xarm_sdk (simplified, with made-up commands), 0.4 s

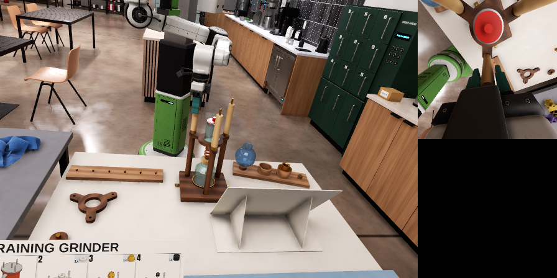R 441 372 374, 0 1 -100, 98 20 0, 35. Base. Camera 1464 766 818, -85 -26 -47, -37 92 15
arm.set_servo_cartesian([441.5, 372.4, 374.1, 180.0, -0.3, 101.7])
arm.set_gripper_position(317)
base.move(0.0, 0.0, 0.0)

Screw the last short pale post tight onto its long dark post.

arm.set_servo_cartesian([441.1, 372.3, 374.8, 180.0, -0.1, 152.2])
